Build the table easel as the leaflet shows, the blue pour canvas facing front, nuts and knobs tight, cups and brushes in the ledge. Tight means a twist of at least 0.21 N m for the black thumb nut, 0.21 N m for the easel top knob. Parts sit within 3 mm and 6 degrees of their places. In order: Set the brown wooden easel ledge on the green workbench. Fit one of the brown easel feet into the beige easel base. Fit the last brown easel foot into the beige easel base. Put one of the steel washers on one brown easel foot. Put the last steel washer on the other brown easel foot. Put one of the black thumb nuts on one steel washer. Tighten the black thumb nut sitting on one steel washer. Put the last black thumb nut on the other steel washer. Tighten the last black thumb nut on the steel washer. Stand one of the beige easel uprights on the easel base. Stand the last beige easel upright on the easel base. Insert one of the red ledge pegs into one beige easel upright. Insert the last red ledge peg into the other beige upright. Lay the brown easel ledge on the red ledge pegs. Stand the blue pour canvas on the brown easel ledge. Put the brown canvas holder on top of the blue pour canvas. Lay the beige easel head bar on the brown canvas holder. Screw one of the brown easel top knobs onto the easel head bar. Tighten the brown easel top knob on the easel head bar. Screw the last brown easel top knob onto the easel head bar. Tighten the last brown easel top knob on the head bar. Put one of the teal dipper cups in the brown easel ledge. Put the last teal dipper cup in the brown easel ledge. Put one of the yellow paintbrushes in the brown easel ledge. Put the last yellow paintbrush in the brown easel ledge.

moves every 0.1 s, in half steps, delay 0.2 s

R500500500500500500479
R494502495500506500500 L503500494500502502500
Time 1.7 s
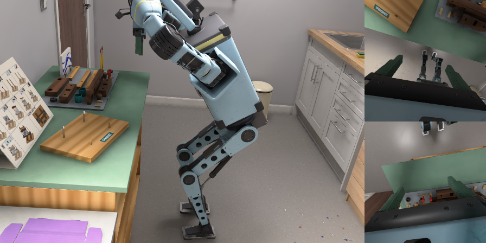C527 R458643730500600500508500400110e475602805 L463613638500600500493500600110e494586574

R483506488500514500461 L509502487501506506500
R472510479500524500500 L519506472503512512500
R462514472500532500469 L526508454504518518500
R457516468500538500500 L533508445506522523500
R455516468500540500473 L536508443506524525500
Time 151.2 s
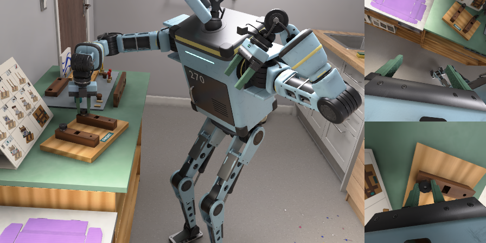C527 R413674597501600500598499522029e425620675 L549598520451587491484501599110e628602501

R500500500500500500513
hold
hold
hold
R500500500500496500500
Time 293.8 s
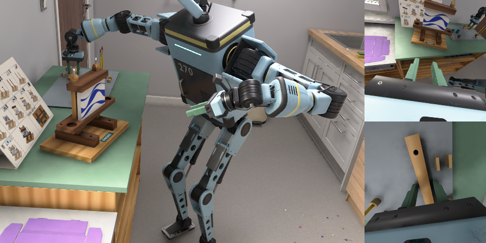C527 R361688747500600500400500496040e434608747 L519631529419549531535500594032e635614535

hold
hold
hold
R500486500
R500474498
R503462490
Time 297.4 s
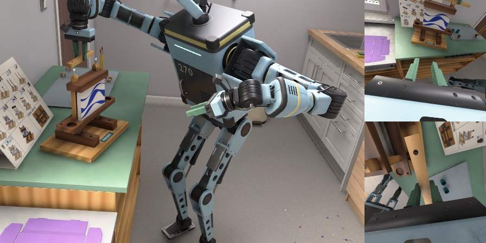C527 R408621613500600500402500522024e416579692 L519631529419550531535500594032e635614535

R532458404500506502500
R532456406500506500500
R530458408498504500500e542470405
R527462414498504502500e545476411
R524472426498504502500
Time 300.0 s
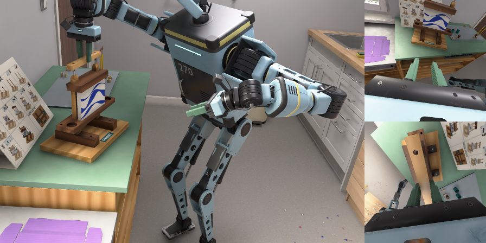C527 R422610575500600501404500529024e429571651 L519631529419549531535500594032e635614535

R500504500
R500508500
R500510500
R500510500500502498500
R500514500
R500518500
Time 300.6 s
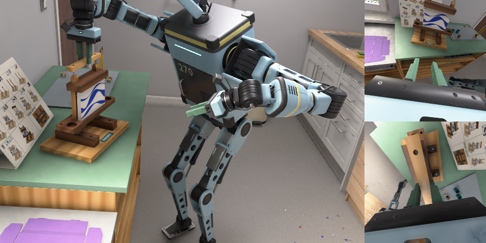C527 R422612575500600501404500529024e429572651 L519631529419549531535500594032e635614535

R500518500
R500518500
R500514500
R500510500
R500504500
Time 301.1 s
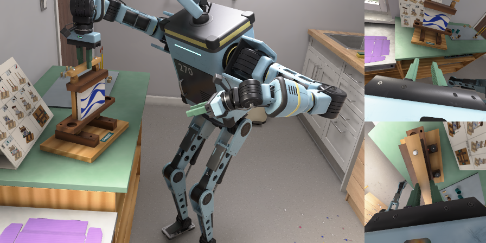C527 R422617575501600501405501530024e427574651 L519631529419549531535500594032e635614535

R500504500500500500500
hold
hold
R500504500500500500513
hold
hold
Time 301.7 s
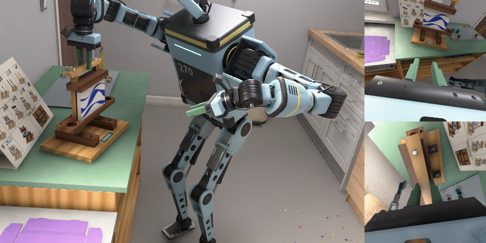C527 R422617575501600501405500530024e427574652 L519631529419549531535500594032e635614535

hold
hold
hold
R500488500
R500476500
R500462500
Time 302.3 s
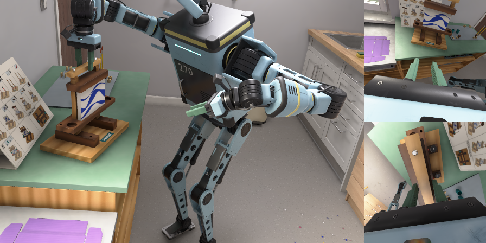C527 R422618575501600501405500530037e427574652 L519631529419549531535500594032e635614535

R500456500
R500458498
R502470500
R502484500
R500496500
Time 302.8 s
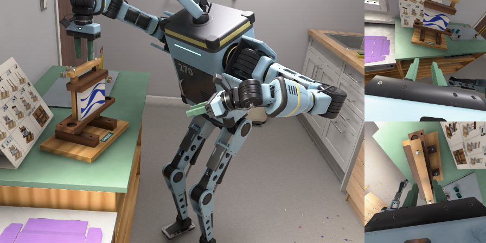C527 R422608575501600501405500530037e430571650 L519631529419549531535500594032e635614535

hold
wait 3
B500501500
B501504498
B502508496
B502513494
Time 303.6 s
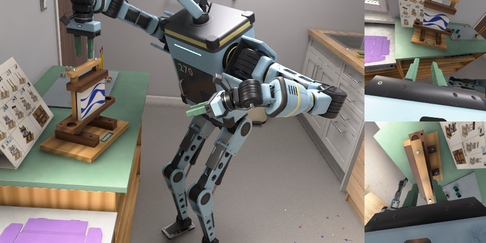C527 R422607575501600501405500530037e430570650 L519631529419549531535500594032e636614535

B503517492
B504521490
B505524488
B505527486
B506530485
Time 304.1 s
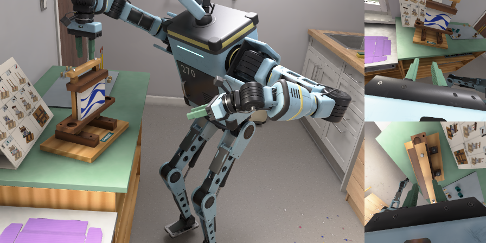C527 R424606572501600501405500532037e434570646 L519631523419550533538500593032e636614526

B507533484
B507535483
B507537482
B508538482
B508538482
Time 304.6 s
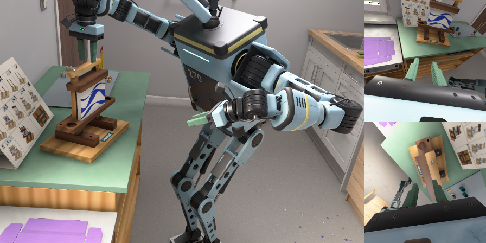C527 R427607564501600501407500538037e441570638 L520631509421550537543500590032e637614506

B508538481
B507538481
B507537482
B507536483
B507534483
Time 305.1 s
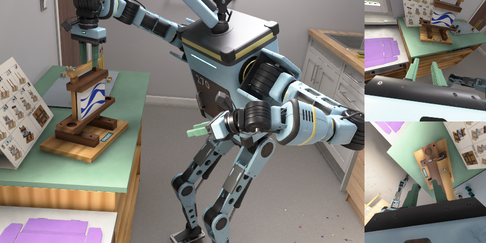C527 R431607554501600501410500544037e450570626 L520631493424550543549500587032e636614482

B507532484
B506529486
B505526487
B504523489
B504519491
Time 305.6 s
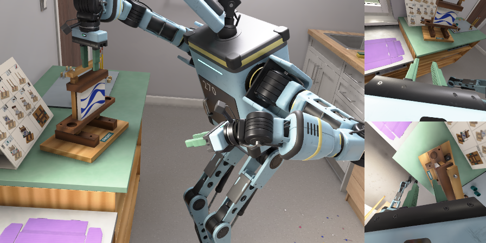C527 R434607544501600501413500549037e458570616 L518631478427549547554500584032e634614460

B503515493
B502511494
B501507496
hold
hold
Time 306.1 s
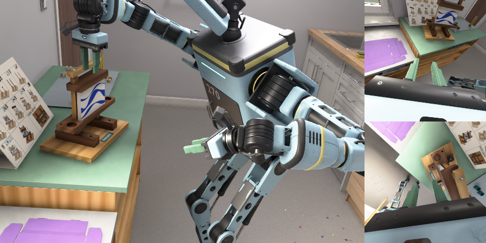C527 R435607539501600501415500552037e461570610 L518631471429549550557500582032e632614449

hold
hold
hold
R500500500500500500503
R494500511
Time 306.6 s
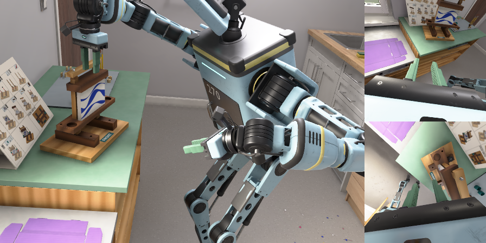C527 R435607540501600501415500552037e461570610 L517631471429549550557500582032e632614448

R486500527500498500503
R472500551500494500500
R461500571500492500500
R454500587500490500500
R451500593500490500505
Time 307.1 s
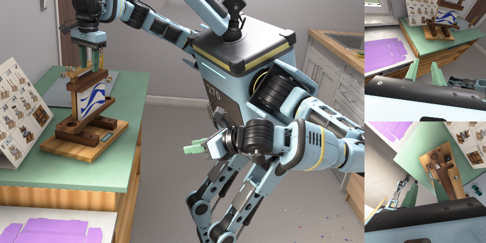C527 R432606545501600501414500551042e460570615 L518631470429549550557500582032e632614448

R449500596500490500500
R451500595500490500500
R456500599500490500500
R460500602500490500500
R467500603502490500500e507504566
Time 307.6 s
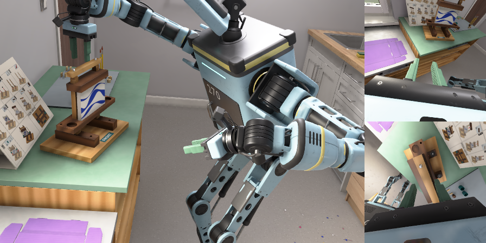C527 R418606569500600500409500542047e457573633 L517631470429549550557500582032e632614448

R473500604502490500500
R477500605500490500500
R480500609500490500500
R483500606500490500500
R486502608500490500500
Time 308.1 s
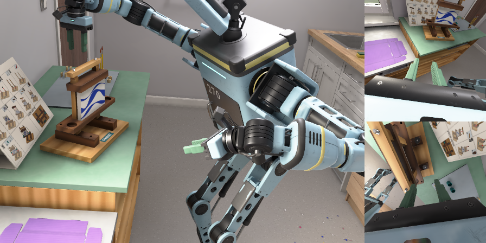C527 R409606597501600500406500534047e458575652 L518631470429549550557500582032e632614448

R487512606500490500500
R491524603500488500500
R497546594502488500500
R504564584502490500500e527534562
R510580569500490500500e531538562
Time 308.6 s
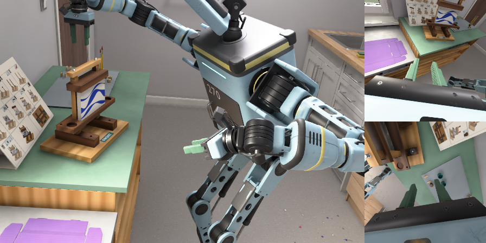C527 R404609625500600500403500524047e463581669 L518631470429549550557500582032e632614448

R514588559500490500500e532540558
R516594550500490500500
R516594548500490500500
R516596550500490500500
R516594550500490500500
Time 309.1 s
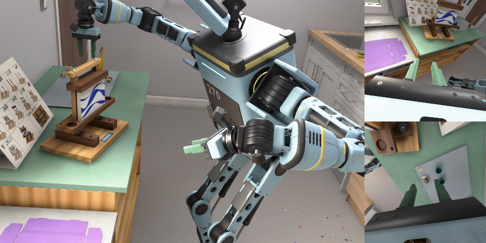C527 R406630644500600500401500514047e471591685 L517631470429549550557500582032e632614448

R516594548500490500500
R516596548500490500500
R516594548500490500500
R516592548500490500500
R513580540500492500500
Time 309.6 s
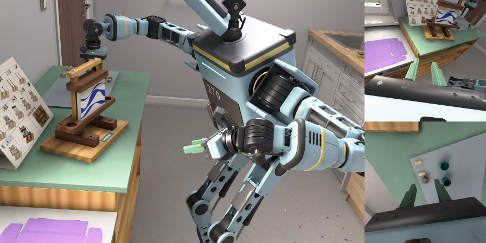C527 R411656657500600501400500505047e479601695 L517631470429549550557500582032e632614448

R509568529500494502500
R505550515
R501534506
R500518500
hold
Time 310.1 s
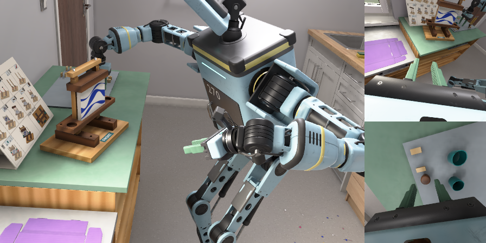C527 R413676666500600501400500498047e483605698 L517631470429549550557500582032e632614448

hold
hold
hold
R498510502500500498500
R498520502
R498528502
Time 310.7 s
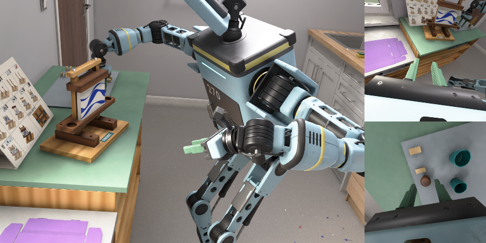C527 R413678666500600501400500498047e483606698 L517631470429549550557500582032e632614448

R498530500
R500528500e493498495
R500522500
R500512500
hold
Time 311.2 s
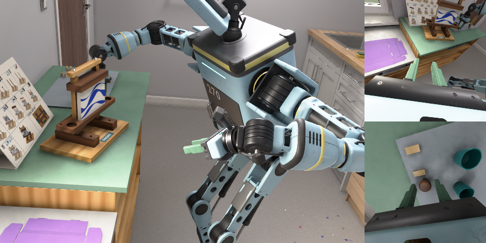C527 R413685666501600500400501498047e481606696 L517631470429549550557500582032e632614448

hold
R500500500498500500460
R500500500498500500460
R500500500500500500460
R500500500500500500469
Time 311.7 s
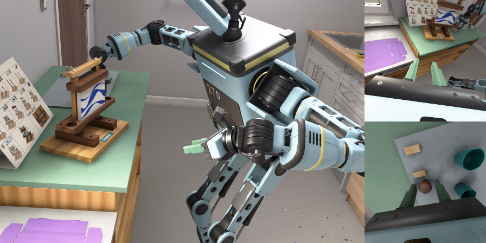C527 R413687666500600500400500498038e481606696 L517631470429549550557500582032e632614448

hold
hold
hold
R498486500
R498472498500498500500
R497454492500492500500
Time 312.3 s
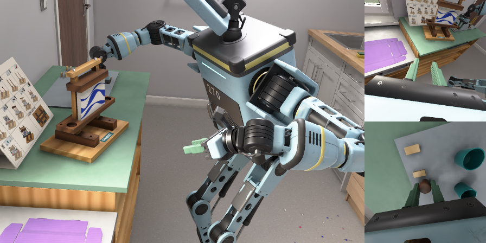C527 R413686667501600500400501498028e481606696 L517631470429549550557500582032e632614448

R493438485500484500500
R486420474500474500500
R480408467502468500500
R477400461502464498500
R478400463500462498500e472468476
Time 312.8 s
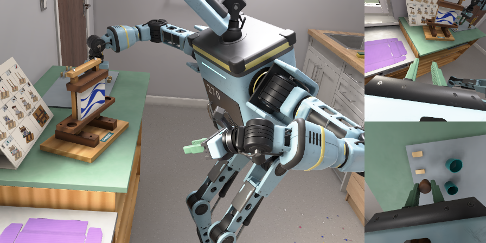C527 R411670663500600500401500484028e481604697 L517631471429549550557500582032e632614448

R477398461500460500500
R478396463500462500500
R480400463500462500500
R478398463500462500500
R478398463500462500500
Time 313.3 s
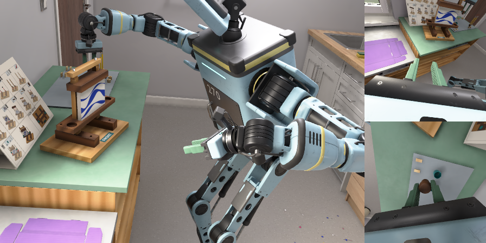C527 R405643652500600500413500451028e474597690 L517631470429549550557500582032e632614448

R477398461500462500500
R479402459502462500500
R481408457502462500500e473446438
R483422448500462500500
R485434436500462500500
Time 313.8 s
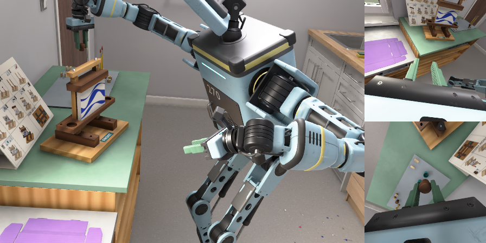C527 R400616642501600500436501423028e466586677 L517631470429549550557500582032e632614448

R489454421500462500500
R491470408500462502500
R495486399500462500500
R499496395500462500500
R502500390500462500500
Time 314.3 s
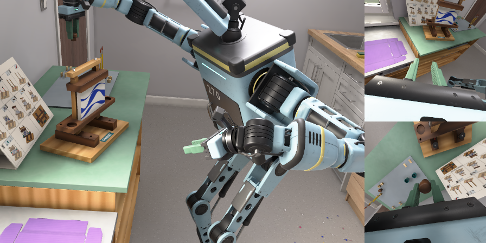C527 R397602621500600501467501406028e460576659 L517631470429550550557500582032e632615448

R506500391500462500500
R514500390500462500500
R523498393500462502500
R531500393498462500500
R535500397498462500500
